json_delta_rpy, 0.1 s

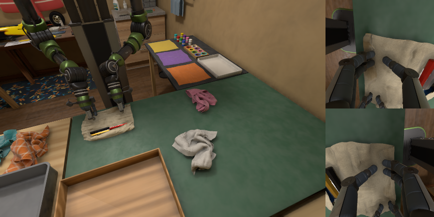R 332 -121 18, -7 0 -100, -100 3 7, 11, tips 0 -14 145, 12 14 146, -12 14 147. L 333 35 18, -7 0 -100, 100 3 -7, 16, tips 0 15 145, 12 -19 147, -12 -18 147. Base. Camera 986 84 600, -69 21 -70, 32 95 -4

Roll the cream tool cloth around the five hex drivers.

{"right": {"grip": 0.11}, "left": {"grip": 0.24, "index": {"index_x": 0.0, "index_y": -4.3, "index_z": -0.3}, "middle": {"middle_x": 0.0, "middle_y": -4.2, "middle_z": -0.2}}}
